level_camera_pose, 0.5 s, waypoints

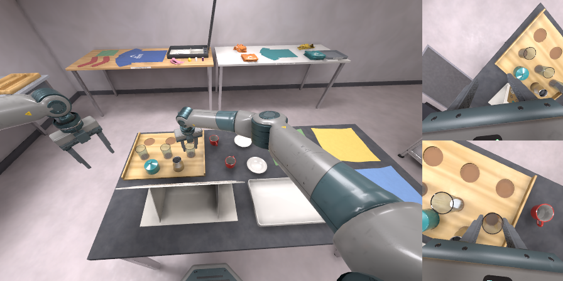R -123 659 576, -6 98 20, 95 0 31, 55. L -461 504 389, 0 100 0, 60 0 80, 86. Base. Camera 731, -1 72 69, 100 1 0
R469665394494598520595500531055 L385626347500600500560500580086 B500500500

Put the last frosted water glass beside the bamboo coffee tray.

R469665394494598520595500531080
